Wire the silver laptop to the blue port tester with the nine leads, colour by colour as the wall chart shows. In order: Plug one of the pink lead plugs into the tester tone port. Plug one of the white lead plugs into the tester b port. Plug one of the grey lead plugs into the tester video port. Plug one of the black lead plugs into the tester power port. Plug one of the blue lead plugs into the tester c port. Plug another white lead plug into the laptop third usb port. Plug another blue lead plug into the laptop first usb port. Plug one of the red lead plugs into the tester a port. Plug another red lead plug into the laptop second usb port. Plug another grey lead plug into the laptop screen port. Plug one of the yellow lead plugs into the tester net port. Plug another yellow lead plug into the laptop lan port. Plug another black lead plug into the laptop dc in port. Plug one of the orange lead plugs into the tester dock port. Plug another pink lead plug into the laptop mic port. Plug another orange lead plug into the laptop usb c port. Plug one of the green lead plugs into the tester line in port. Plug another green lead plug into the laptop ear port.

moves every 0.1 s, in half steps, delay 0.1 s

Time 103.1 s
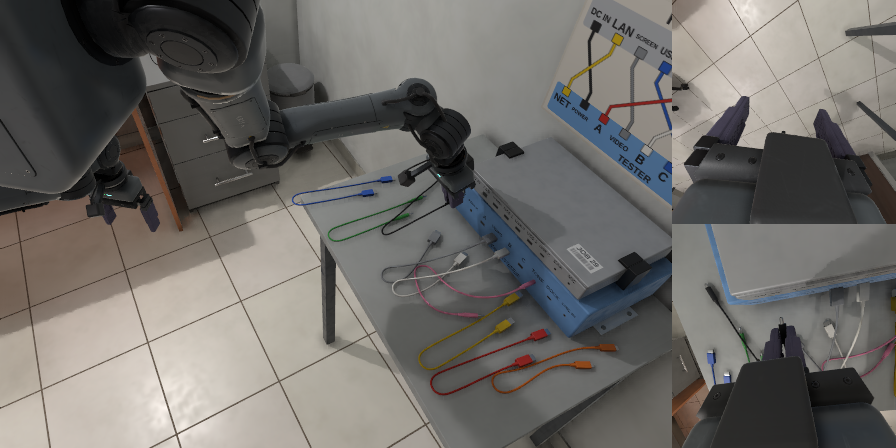C550 R571685423528595514544500410010e474619399 L394698418500600500598500482094e336625355

R517542502
R517520507
R513506507
R506502503
hold
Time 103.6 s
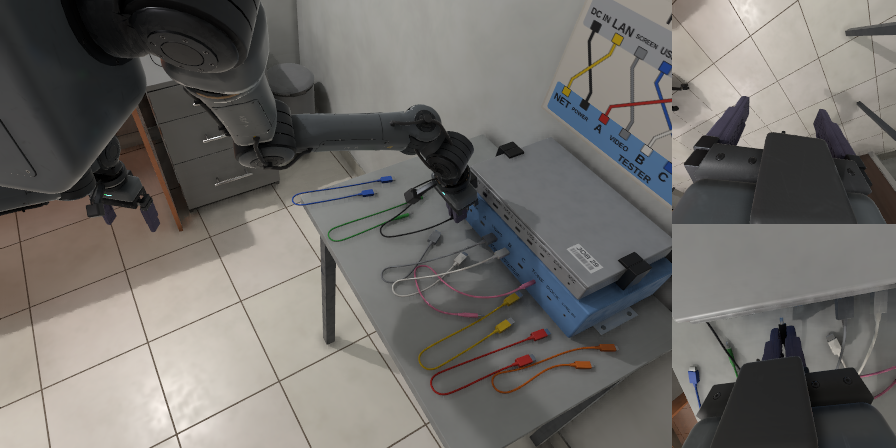C550 R575695423529595514544500410010e477619400 L394698418500600500598500482094e336625355

hold
hold
R504500503502500499500
R507500505501500497500
R507500505
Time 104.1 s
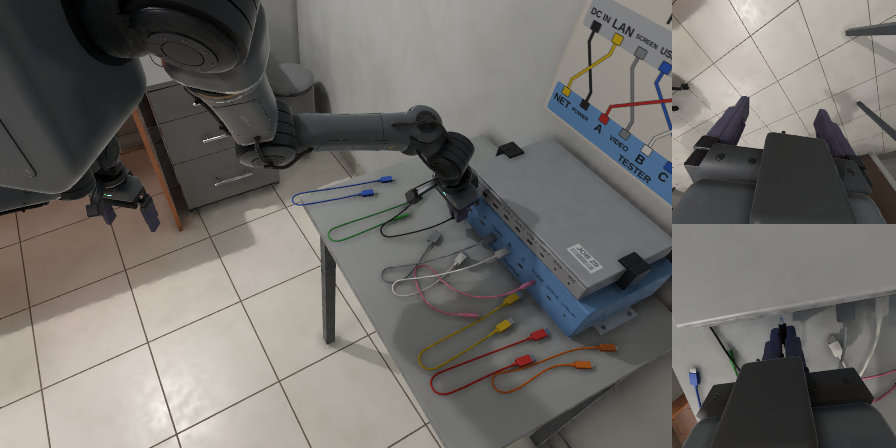C550 R576695423530594515544500410010e478619400 L394698418500600500598500482094e336625355

R507500505
R512498505502500499500
R517496507501500497500
R522492509
R526490511502500495500
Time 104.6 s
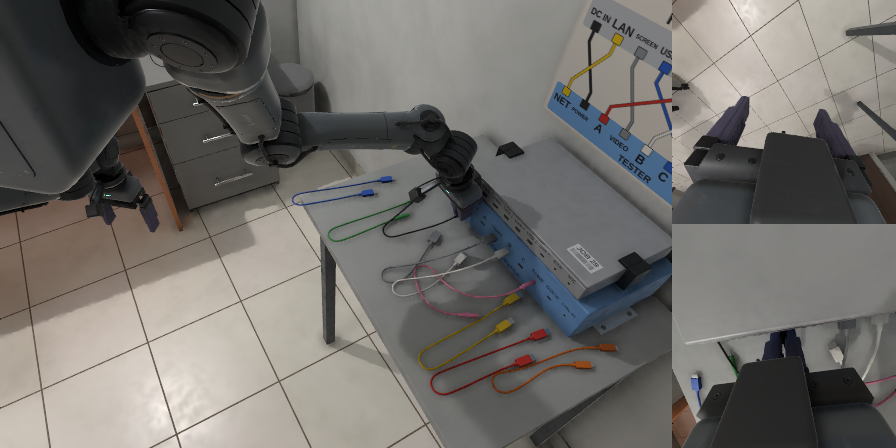C550 R578695424530594514544500410010e480618400 L394698417500600500598500482094e336625355

R529490512
R531488513
hold
hold
R512494505502498495500e495496507
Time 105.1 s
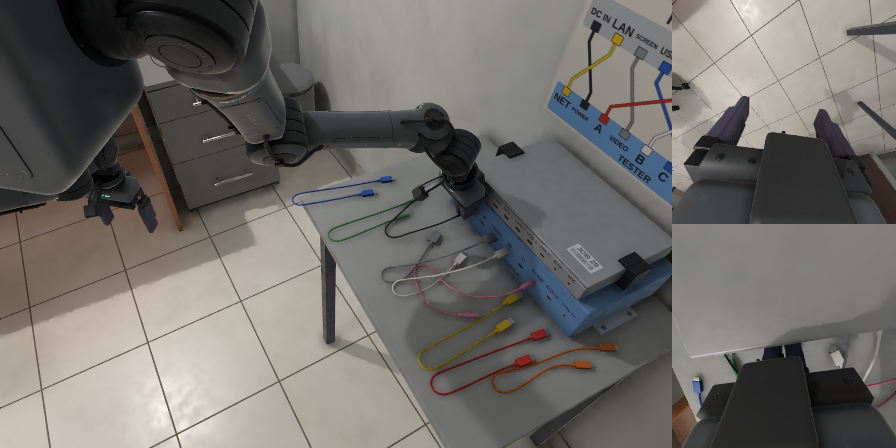C550 R579695425530594514544500410010e482618401 L393698417500600500598500482094e336625355

R500498500501500497500
R497500499500500500500
R496502497
hold
R495502498
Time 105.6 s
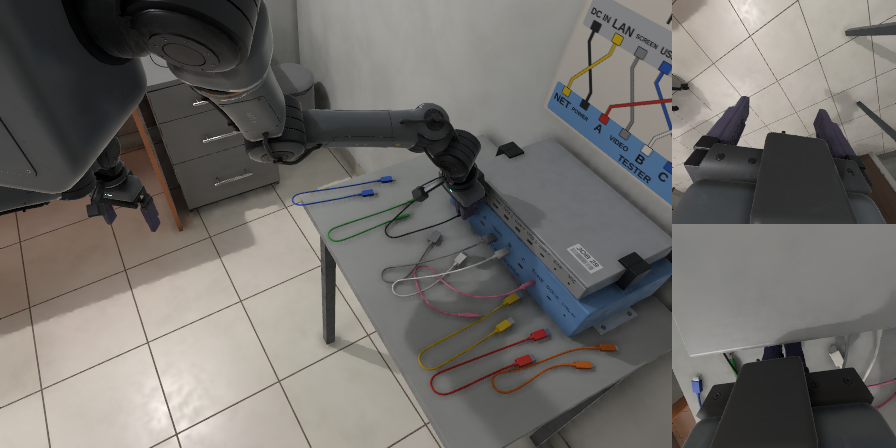C550 R579695425530594515544500410010e481618401 L394698418500600500598500482094e336625355

hold
hold
R495502498499500503510
R495502498499500503508
hold
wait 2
